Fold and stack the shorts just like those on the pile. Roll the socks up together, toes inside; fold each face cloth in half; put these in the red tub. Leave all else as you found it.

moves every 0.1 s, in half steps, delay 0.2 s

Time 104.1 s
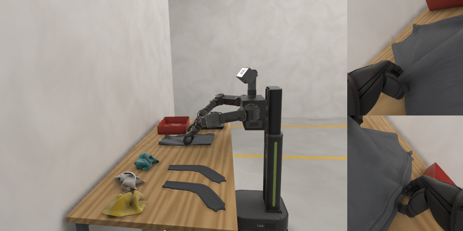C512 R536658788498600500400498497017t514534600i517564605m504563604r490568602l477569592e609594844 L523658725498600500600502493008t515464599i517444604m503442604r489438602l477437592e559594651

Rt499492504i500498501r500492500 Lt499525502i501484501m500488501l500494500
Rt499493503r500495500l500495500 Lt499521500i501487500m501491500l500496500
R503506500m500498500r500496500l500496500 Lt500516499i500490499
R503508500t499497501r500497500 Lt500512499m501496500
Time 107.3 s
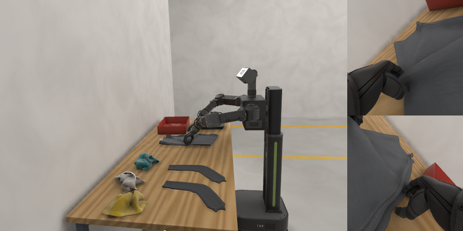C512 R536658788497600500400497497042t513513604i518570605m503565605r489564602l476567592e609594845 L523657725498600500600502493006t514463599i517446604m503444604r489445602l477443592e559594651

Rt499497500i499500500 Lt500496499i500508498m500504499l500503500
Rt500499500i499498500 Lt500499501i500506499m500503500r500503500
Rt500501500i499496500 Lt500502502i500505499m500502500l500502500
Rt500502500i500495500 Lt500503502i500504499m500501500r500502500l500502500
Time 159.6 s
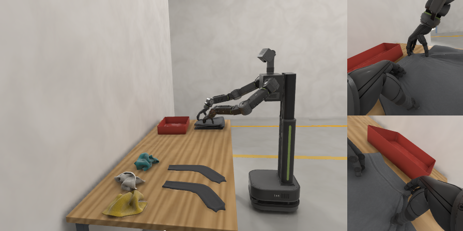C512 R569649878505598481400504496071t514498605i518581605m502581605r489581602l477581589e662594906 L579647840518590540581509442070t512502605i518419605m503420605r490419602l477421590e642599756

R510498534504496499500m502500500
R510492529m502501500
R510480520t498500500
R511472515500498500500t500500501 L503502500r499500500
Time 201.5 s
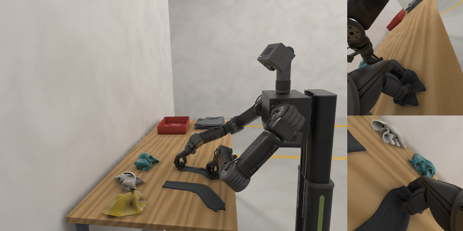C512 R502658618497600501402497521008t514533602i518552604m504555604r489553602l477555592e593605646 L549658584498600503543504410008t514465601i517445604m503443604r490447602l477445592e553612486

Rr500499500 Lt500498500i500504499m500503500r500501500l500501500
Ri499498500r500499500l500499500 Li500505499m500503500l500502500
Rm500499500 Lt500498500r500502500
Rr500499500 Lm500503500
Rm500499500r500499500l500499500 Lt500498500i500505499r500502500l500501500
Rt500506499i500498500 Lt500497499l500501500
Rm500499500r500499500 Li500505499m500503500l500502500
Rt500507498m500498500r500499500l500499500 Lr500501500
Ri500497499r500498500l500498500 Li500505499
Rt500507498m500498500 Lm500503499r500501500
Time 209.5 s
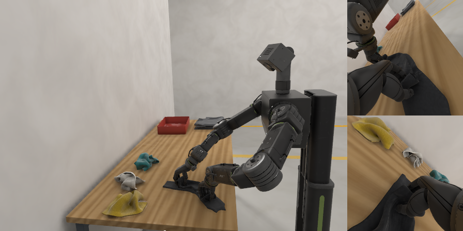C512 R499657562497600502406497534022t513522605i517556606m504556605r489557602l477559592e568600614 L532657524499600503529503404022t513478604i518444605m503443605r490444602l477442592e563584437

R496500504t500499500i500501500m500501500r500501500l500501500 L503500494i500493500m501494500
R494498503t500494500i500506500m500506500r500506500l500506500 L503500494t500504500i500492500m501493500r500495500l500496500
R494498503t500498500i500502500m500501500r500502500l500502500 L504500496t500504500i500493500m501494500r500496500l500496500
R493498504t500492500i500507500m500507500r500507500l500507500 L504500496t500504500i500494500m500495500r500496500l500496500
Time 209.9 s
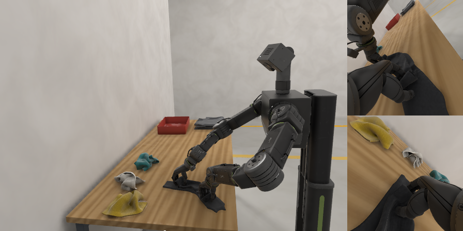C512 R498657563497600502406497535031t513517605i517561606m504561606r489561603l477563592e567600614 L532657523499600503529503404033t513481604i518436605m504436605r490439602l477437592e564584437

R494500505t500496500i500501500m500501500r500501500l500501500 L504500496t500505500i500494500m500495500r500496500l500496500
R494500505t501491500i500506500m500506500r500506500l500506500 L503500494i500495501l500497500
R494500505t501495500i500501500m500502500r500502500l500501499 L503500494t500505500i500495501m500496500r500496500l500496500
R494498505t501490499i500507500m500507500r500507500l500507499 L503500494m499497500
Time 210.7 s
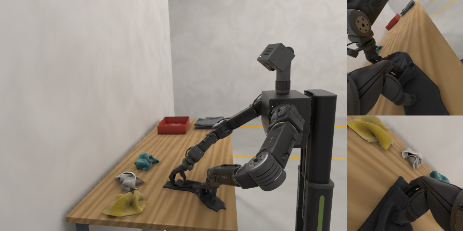C512 R495657564497600502406497535056t513503604i517571606m503571606r489571603l477573592e567599613 L533657521499600503529503404052t513491604i518426605m503426605r490430602l477428592e565583435

R494498505t500494500i500504500m500504500r500504499l500504499 L503500494t500504500i500496499m500499500r500496500
R494498505t500490499i500508500m500508500r500508500l500507497 L503500494i500497500m500499500r500497500l500498500
R494498505t500496500i500503500m500503500r500503500l499504499 L506500495t500503500m500498499r500497500l500497499
R493500504t500495499i500506500m500507500r500507500l500506497 L506500495t500503500i500497501m500497500r500497500l500496499
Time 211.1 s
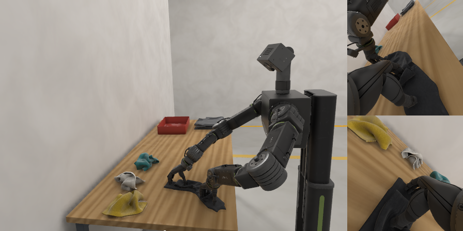C512 R494657564497600502406497535073t513493603i517579605m503579606r489579602l477579590e567599612 L533657520499600503529503404058t512495604i518423605m503425605r490426602l477426592e566582435

R494500503t500502501m500503500r500504500l499505498 L506500495t500503500r500497500
R494498503t500499500i500506499m500508500r500508500l500507496 L503500494t500504500i500497500m501497500r500496500l500496498
R496498504i500505499 L504500496i500499500m501498500
R496498504 L503500497l500498499
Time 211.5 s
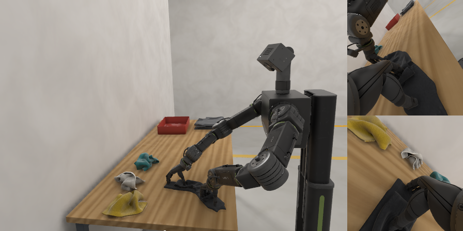C512 R492657565497600502406497534081t513490603i517586605m503585606r489586602l476585587e566598612 L533657519499600503529503404065t512498604i518419605m503421605r489423602l477422591e566582434

Li500501500
Rl499502499 Li500502500
R501496501 L503498500m500501500
R501488501 L503488500i500503500
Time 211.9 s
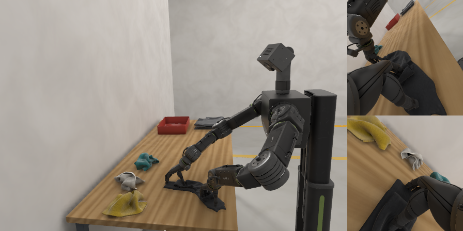C512 R492657565497600502406497535081t513489603i518590604m503590605r489590602l477586587e566598611 L533657519499600503529503404068t512500604i518419605m504419605r489421602l477420589e567581434

R504476502 L503476500m500502500
R504468502 L503468503
R504462502 L503464503
R503462503e491480508 L503462503
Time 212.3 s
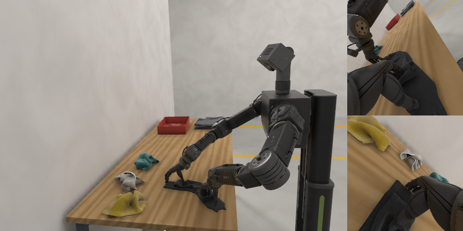C512 R492654565497600502406497534081t513489603i518590604m503590605r489590602l476588586e566597612 L533654518499600503529503404066t512500604i518421605m504421605r489421602l477420590e567580433

R501464501 L501464501
R501472501 L501472501
hold
hold
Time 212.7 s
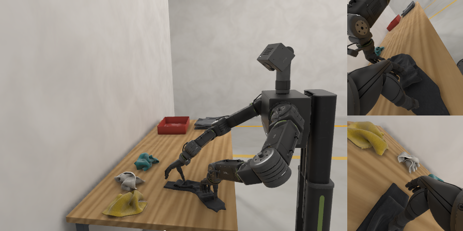C512 R492649565497600502406497534081t513489603i518590604m503590605r489590602l476588586e565595614 L533649519499600503529503404066t512500604i518422605m504421605r489421602l477420590e567578432

hold
hold
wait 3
R505490509500496500500
R508478517499492499500
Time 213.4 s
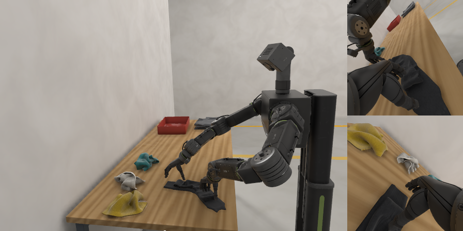C512 R492648565497600502406497535081t513489603i518590604m503590605r489590602l476588586e565594614 L533648519499600503529503404066t512500604i518422605m504421605r489421602l477420590e567578432

R510462529499486499500e499468550
R514450542499480499500e500454568
R520440557497472497500
R527438573499466496500t500503501i500497501m500497500r501497500l500498501
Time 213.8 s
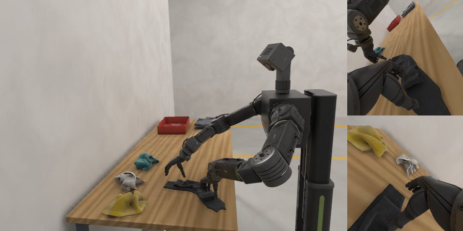C512 R493644568497600501404497529081t513489603i518590604m503590605r489590602l476588586e565591620 L533648519499600503529503404066t512500604i518422605m504421605r489421602l477420590e567578432

R532444588499462496500
R536456598499462499500t500505501i500495501
R538466603499464499500t500505501i500497501m500501500r500497500l500498501
R541474606499466499500t500509502i500496501m500499500r500495500l500496502e567468599
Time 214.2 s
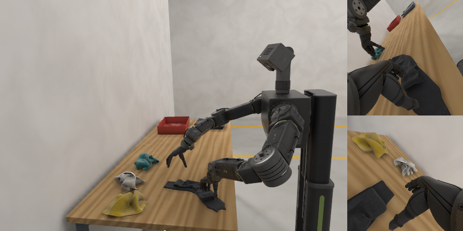C512 R497635580499600500401499510081t513492604i518586605m503587605r490587602l476586587e570585636 L533648519499600503529503404066t512500604i518422605m504421605r489421602l477420590e568578432

R541478606499468499500t500503500i500496500m500496500l500499501e568464592
R542482605500468500500t500503500r500495500l500498501
R540488596500472500500i500497499m500495500
R536492586500476500500t500502500i500498500m500495500r500497500
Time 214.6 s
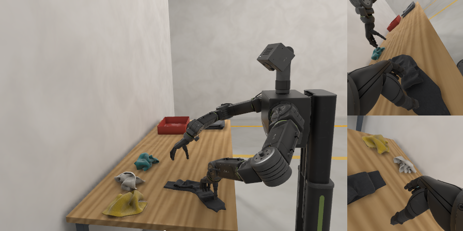C512 R503632597499600500400499492072t513498605i517581606m503584605r490582602l476584588e581580652 L533648519499600503529503404066t512500604i518422605m504421605r489421602l477420590e568578432

R530496571500482500500m500495500
R522496553500486500500t500503500i500498500m500499500l500498501
R514498533t500500499i500499500m500499500
Rt500503500i500498500m500499500
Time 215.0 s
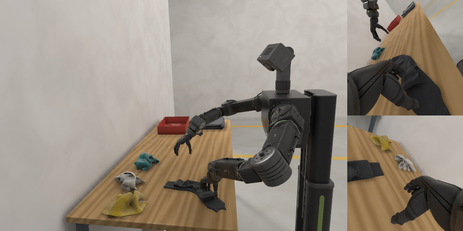C512 R507631609499600500402499480066t513500605i517579606m503579605r490579602l476582589e590577660 L534648519499600503529503404066t512500604i518422605m504421605r489421602l477420590e568578432

Rt500499500i500501500l501498501
hold
Rl500499500
hold
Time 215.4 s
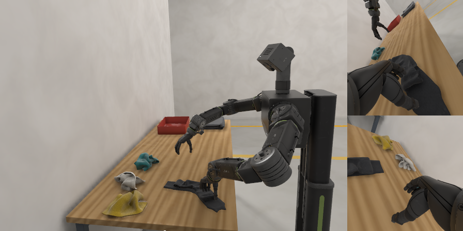C512 R508631611499600500402499478065t513501605i517578605m503579605r490579602l477580590e591577661 L533648519499600503529503404066t512500604i518422605m504421605r489421602l477420590e568578432

R504500499500498500500
R507500493500494500500 L502496496
R511498485500490500500 L498492491500498500500
R514498471500482500500 L495488483500496500500
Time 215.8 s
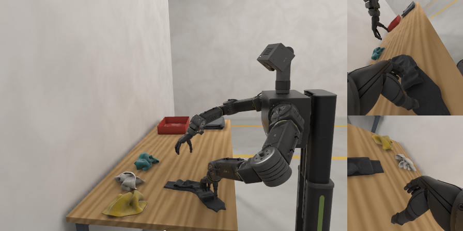C512 R508631611499600500403499478066t513500605i517579605m503579605r490579602l477577591e591577661 L533648519499600503529503404066t512500604i518422605m504421605r489421602l477420590e568578432

R519498458500476500500 L492482477500494500500
R523500446500468500500 L490478471501492501500
R527500435500462500500 L487474466501490501500
R531500428500458500500 L485472463501490501500
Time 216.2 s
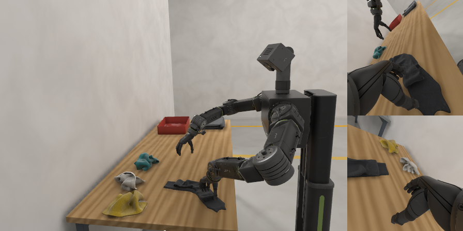C512 R511631605500600500406500467066t513500605i517579605m503579605r490579602l477577591e591577661 L532646516499600503531503405066t512500604i518422605m504421605r489421602l477420590e569575430

R532500422500456500500 L485470460501490501500
R532500422500456500500e474494483 L485470460501490501500
R532500422500454500500e470496479 L485470460500490500500
R530500421499454499500 L485470460500490500500
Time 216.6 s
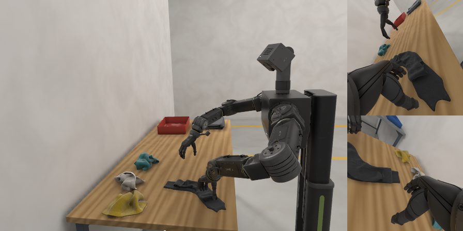C512 R515631594500600500416500446066t513500605i517579605m503579605r490579602l477577591e588577659 L529642509498600504536504407066t512500604i518422605m504421605r489421602l477420590e574571427

R530500421499456499500 L485472460500490500500
R529502419499456499500 L485472460501490501500
R530502418500456500500 L485472460503490500500
R530502418500456500500 L485470460503490500500
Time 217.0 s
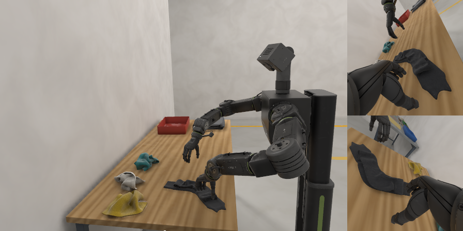C512 R520631581500600500432500427066t513500605i517579605m503579605r490579602l477577591e583577655 L527637503498600504541504409066t512500604i518422605m504421605r489421602l477420590e578567424

R529502416500456500500 L483470458501488501500
R529502413501456499500 L478470458501486501500
R531504409501456499500 L472468458501486501500
R529506405501454499500 L464468457501484501500
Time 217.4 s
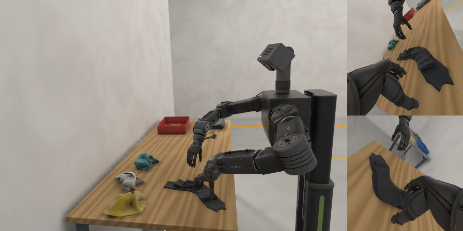C512 R524632568500600501451501413066t513500605i517579605m503579605r490579602l477577591e577578649 L524633496497600505547506412066t512500604i518422605m504421605r489421602l477420590e582564422

R529508402503454500500e450506431 L459466456501484501500
R530510399503456500500e449506424 L455466457501484501500
R530510399503456500500e452508419 L451464458501484501500
R528514401501456499500e457514415 L451466461501486501500
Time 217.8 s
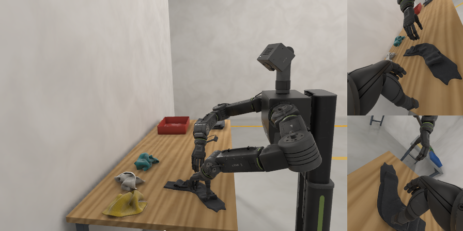C512 R528633553501600503474503404066t513500605i517579605m503579605r490579602l477577591e569580638 L517628490496600506554507416066t512500604i518422605m504421605r489421602l477420590e584562422

R528516403501456499500e461516411 L452468465501486501500
R528520406500456500500e467518408 L456472470501484501500
R526522410501456501500 L463476474501484501500
R525526418501456501500 L472482482501484501500
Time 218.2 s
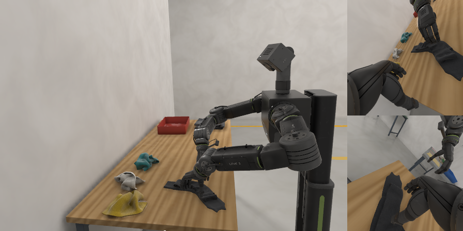C512 R532636537501600504497504400066t513500605i517579605m503579605r490579602l477577591e563582625 L510623484496600506561508421066t512500604i518422605m504421605r489421602l477420590e584561422

R523532427503456500500 L482486489500486503500
R519542441503462500500
R515552454503468500500 L496494498
R511552468501478501500
